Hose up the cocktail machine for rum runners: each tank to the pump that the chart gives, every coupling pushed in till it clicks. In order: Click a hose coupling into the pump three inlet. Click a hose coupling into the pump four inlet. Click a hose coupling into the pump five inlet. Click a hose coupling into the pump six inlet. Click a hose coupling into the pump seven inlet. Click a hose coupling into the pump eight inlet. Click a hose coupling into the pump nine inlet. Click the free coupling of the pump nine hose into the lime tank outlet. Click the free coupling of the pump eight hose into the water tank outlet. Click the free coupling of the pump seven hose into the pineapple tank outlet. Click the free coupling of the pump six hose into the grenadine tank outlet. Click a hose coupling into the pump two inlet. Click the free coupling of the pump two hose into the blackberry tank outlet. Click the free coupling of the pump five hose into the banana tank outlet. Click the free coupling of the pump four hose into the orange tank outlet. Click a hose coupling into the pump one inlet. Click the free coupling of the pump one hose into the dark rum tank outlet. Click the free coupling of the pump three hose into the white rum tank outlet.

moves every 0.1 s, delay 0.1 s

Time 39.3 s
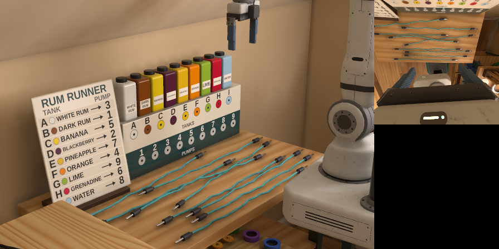C520 R541590672499600500558500581110e612526613

hold
B496500500
B485500500
B473500500
B464500499
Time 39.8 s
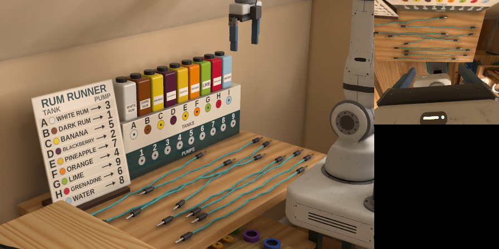C520 R544591670500600500558500581110e614526611

B460500499
B462500499
B470500499
B482500499
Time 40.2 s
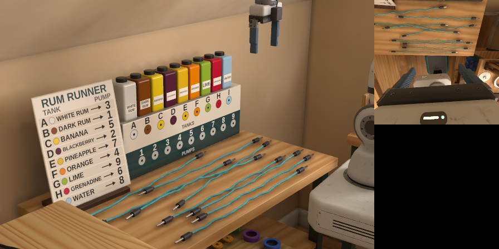C520 R557590660499600501558500581110e627526602

hold
hold
hold
hold
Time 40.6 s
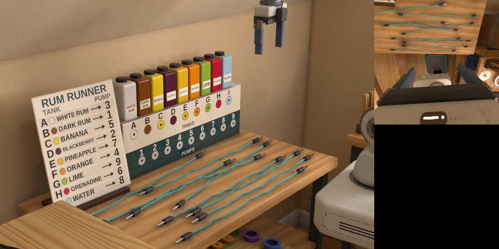C520 R559590659499600500558500581110e630526600

hold
hold
hold
R500500498501500501460 B500500500
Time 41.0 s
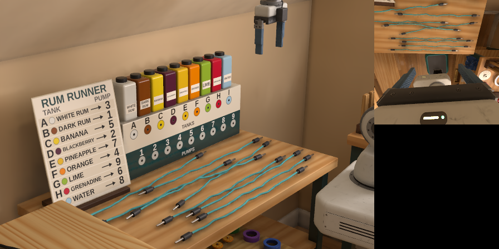C520 R559590659499600500558500581110e631526600

R496502492503501504460
R492505483506503509460
R488508474510504513460
R486508469513505516460
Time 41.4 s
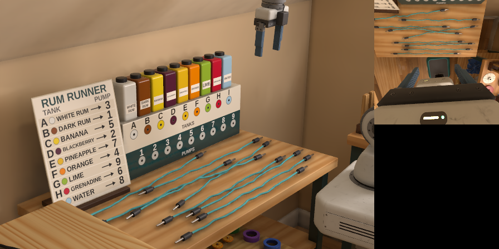C520 R557592654491599507561500580087e635526596

R487507470514505516460
R488506474512504515460
R491505480508503511460
R494504487505502507468
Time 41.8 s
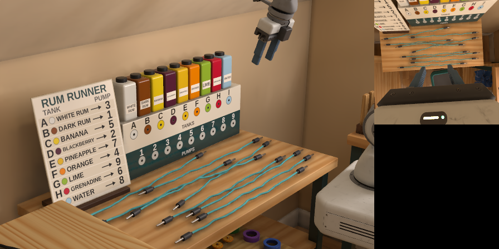C520 R552595642471592526566500575051e651529590

R496502494
R499500498501500501500
hold
R500500500
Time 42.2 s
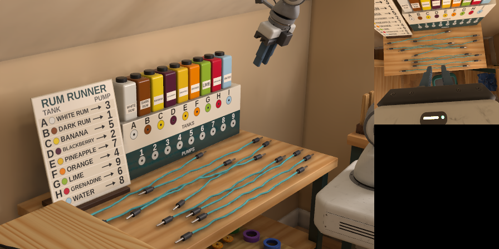C520 R550596640467590529567500574023e655530591

hold
R500504500e500504500
R500510500e500511500
R500518500e500518500
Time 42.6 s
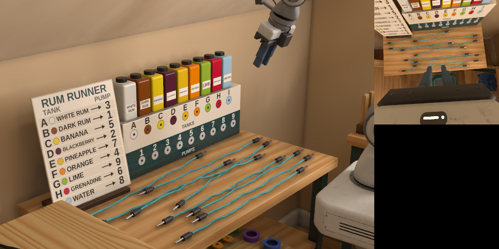C520 R550597640467590529567500574023e655530590

R500524500e499521500
R500527500e499521500
R500524500e499521500
R500521500e500521500
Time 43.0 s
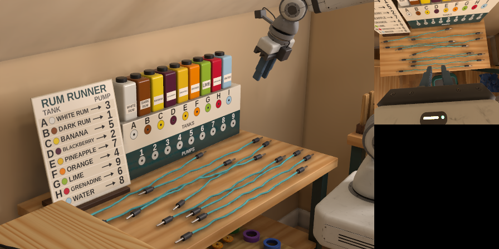C520 R550607640467590529567500574023e655538591

R500521500e500521500
R500520500e500521500
R500520500e500521500
R500520500e500521500
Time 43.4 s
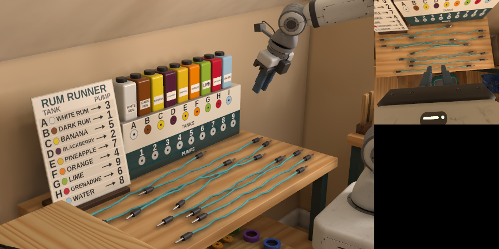C520 R550616640467590529567500574023e655547591

R500521500e500521500
R500518500e501521500
R500511500e501519499
R500504500
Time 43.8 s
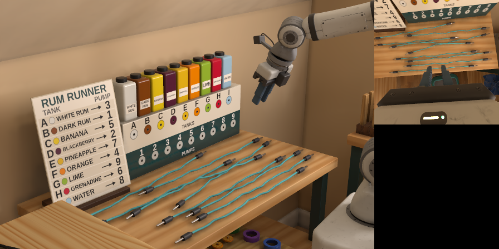C520 R550624640467590529567500574023e655556591

hold
hold
hold
hold
R495506509499503501503
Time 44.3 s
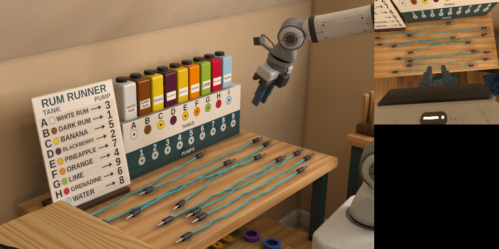C520 R550624640467590529567500574023e655559591

R490512518499508501500
R484519528499513502500
R480523534499518503500
R476528541499522504500
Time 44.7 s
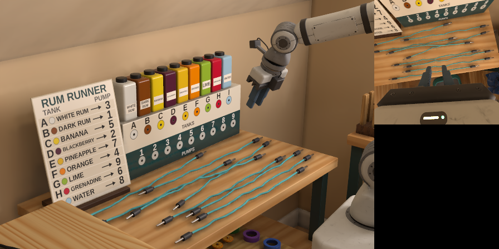C520 R546629646469590531574502567026e648557592

R473531546499524504500
R472533548499525505500
R473533549500526505500
R473533549501526505500
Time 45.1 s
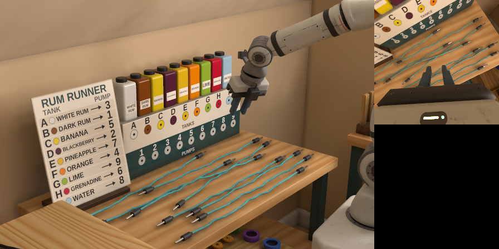C520 R535641665476589539592508539026e626555602

R472532549501526505500
R472532548502526505500
R473532548502526505500
R473533548503526505500
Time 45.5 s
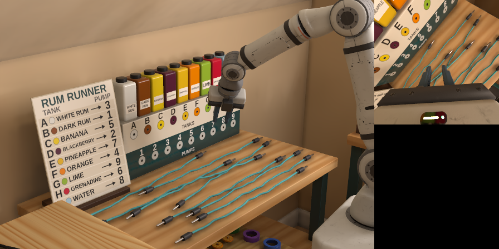C520 R524655685486588546599514502026e602560616

R474533548503526504500
R475534545504525504500
R478534539504522504500
R485533528503517503500
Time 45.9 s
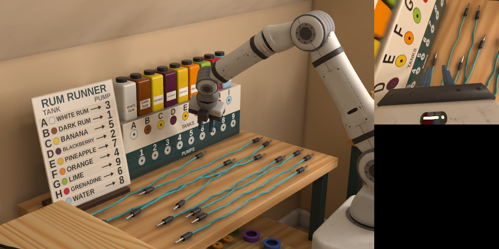C520 R513669705500586551592520466026e581574631

R491531517502511502500
R495524509502506501500
R497517504
R499508501
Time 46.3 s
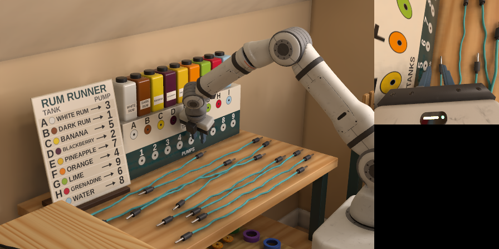C520 R508682714507584553584524451026e570585639

R500503500
hold
hold
hold
R501507500499498499500
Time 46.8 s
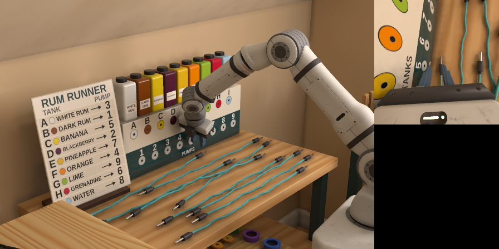C520 R508684714507584554584524451026e569586639

R502515501499496498500
R502522501499495498500
R502522501499495498500
R502519500
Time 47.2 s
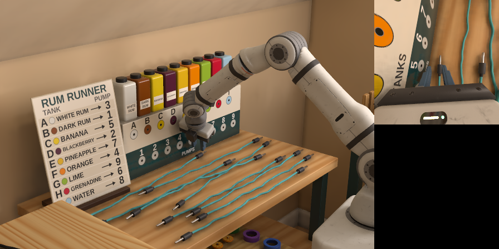C520 R508690714506584553586522454026e568588641

R501514500
R501508498499502499500
R503503496498504497500
R505500495497507495500
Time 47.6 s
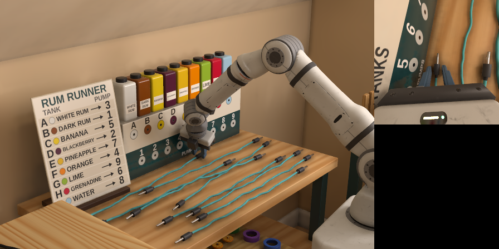C520 R509696714507585552587520456026e566591642

R507500494497509494500
R507501493497509495500
R506501494497508495500
R504500496498505497500
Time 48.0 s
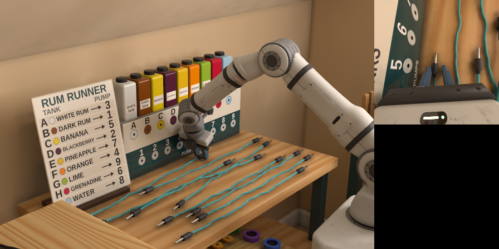C520 R511696712519586547583512445026e564593643

hold
hold
hold
hold
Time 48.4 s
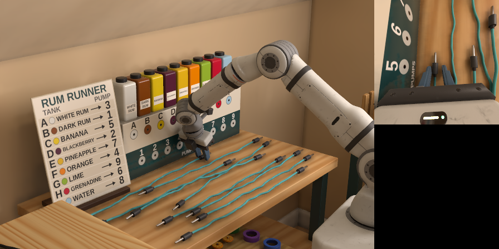C520 R512696711523586545581509441026e563594643

hold
R500500500500500500474
hold
hold
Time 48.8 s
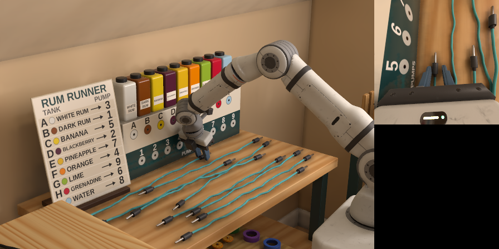C520 R512697711523586545581509441026e563594643

hold
hold
hold
R501498500
R503489497
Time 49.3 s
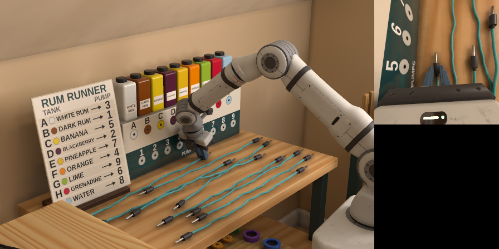C520 R512697711523586545581509441014e563594643

R506478494500497500500
R506470490500486499500
R505469487499475498500
R500474484499468498500
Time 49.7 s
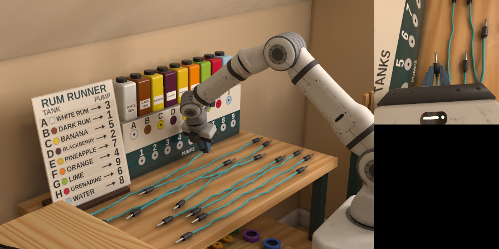C520 R514687708518586547588508453014e568588640

R496481480499465498500
R490488477499464498500
R485492476499464498500
R481496476499463498500
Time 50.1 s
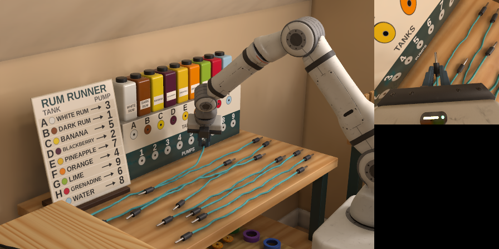C520 R512680699495586550600504502014e578576632

R479500475500463498500
R477502477500463499500
R475504480500465499500
R472507489500470499500
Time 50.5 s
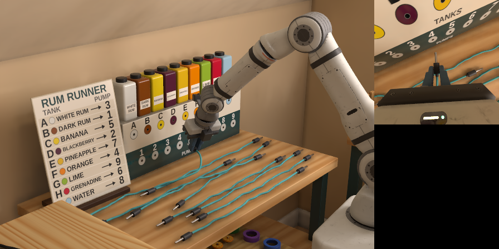C520 R502680689473587542585501553014e581572628

R471510498501477499500
R478511505501486500500
R486508507
R494503504500499500500
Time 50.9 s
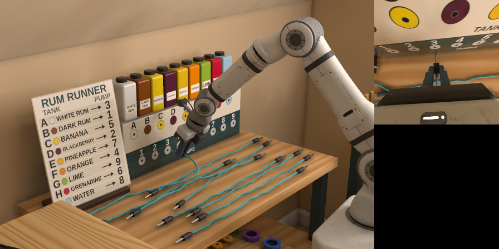C520 R492684689463587534567500574014e577576631

hold
R500500500
hold
hold
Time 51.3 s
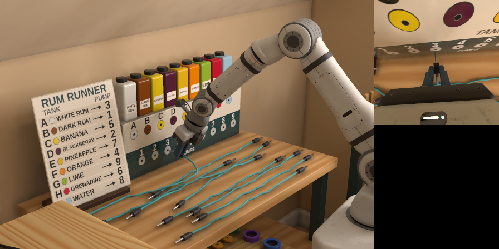C520 R491685689463587533567500574014e576577632

hold
hold
hold
R500499502499499499500
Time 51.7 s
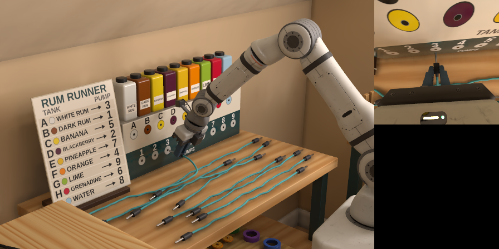C520 R491685689463587533567500574014e576578632

R498499504499498499500
R496499506499498499500
R494500507
R492499508
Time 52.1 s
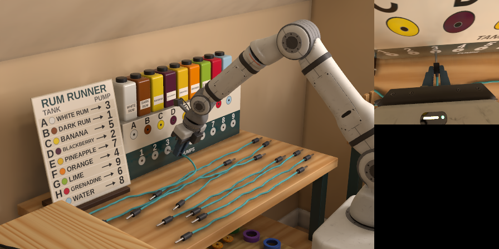C520 R490684691464588532565500576014e575578633

R491500509
R490500509
R489500510
R488500511
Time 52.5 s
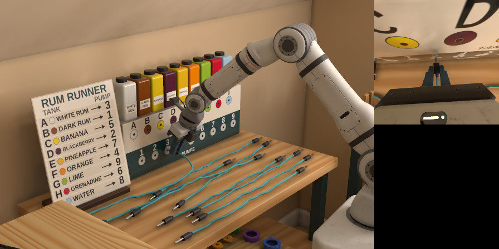C520 R487685694464588531565500576015e573581635

R488499511
R489499510
hold
R498499502
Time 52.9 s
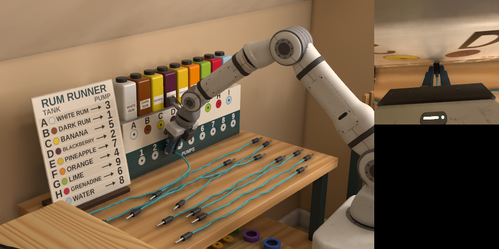C520 R484685696465589530565500576015e571583637

R501499499
R502499499
hold
hold
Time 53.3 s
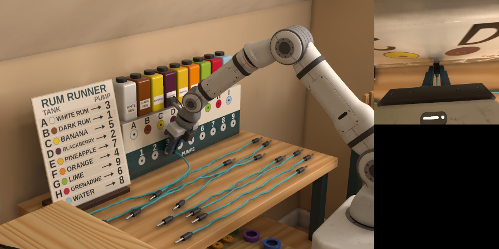C520 R484685696464588531565500576015e571583636

R500499500
hold
hold
hold
R501499500500500500510
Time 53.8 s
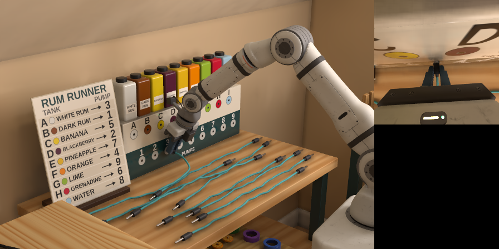C520 R484685696464588531565500576015e571583636

R501499500500500500508
hold
hold
R501496499
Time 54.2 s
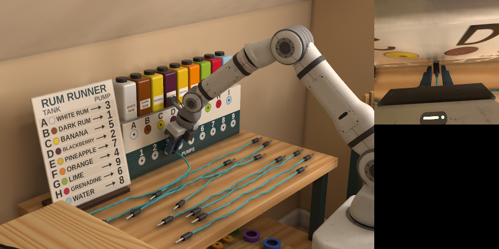C520 R485685696464588531565500576023e571583636

R504486496
R510475496500502501500
R519467500500507501500
R530469510500514500500
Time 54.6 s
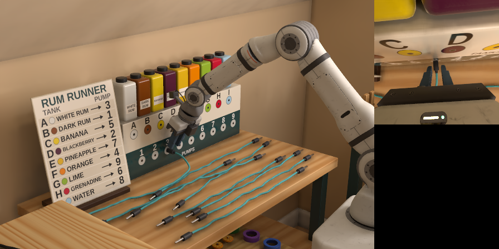C520 R488678695464587532567500574023e575579634

R542480524500523499500
R550492536500530500500
R553500542501533500500
R554503543501534500500
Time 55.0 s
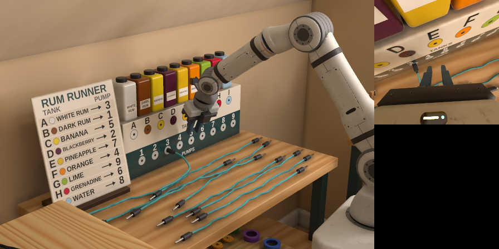C520 R506670706477587543588501547023e583573633

R553505543501534499500
R554505543501533499500
R554505542501533499500
R554504541501534500500
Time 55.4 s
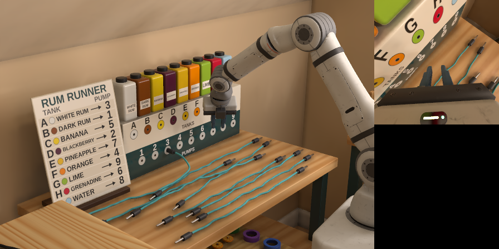C520 R528672724499587549600500501023e586574640

R553504541500534500500
R552505540500533499500
R550509537501531499500
R543514532501527499500
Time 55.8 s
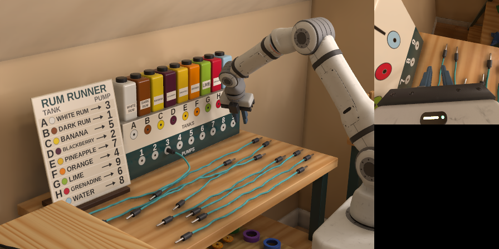C520 R550674741522587544589500454023e588579650

R531520523501520499500
R519523514500512500500
R508521506500505500500
R503514502
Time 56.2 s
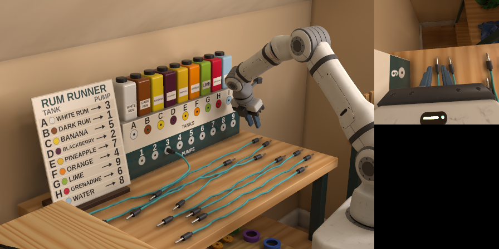C520 R561682750533587537574500433023e588587660

hold
hold
hold
R500500500
hold
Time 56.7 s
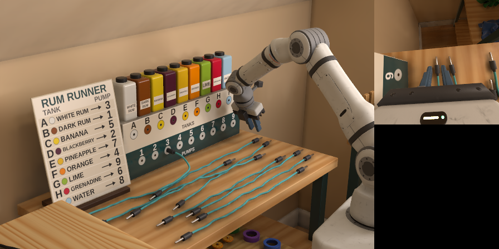C520 R562685750533587537574500433023e588589662

hold
R500507500
R500515500
R500521500500500499500
R501522500
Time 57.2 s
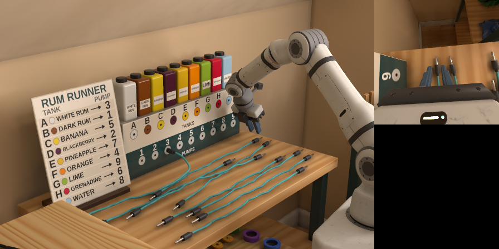C520 R562688750533587537574500433023e587590663

R500519500
R500514500
R500507499
hold
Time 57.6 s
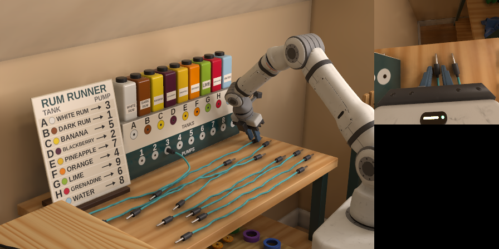C520 R562696750534587537574500433023e585594665

hold
hold
R500500501500500500477
hold
hold
